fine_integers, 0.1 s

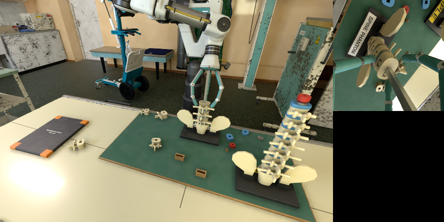R 411 124 912, 37 2 -93, 93 4 37, 60, tips 0 -35 199, 31 18 200, -32 19 200. Base. Camera 1051 187 1253, -80 -30 -52, -35 94 -1
41073,12440,91171,19710,20640,3951,5970,0,-3529,19899,3095,1813,19964,-3228,1926,19961,0,0,0

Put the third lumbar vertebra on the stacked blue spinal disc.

41135,12437,92982,19722,20654,3935,5903,0,-3470,19904,3093,1906,20004,-2928,1826,19961,13,-7,3
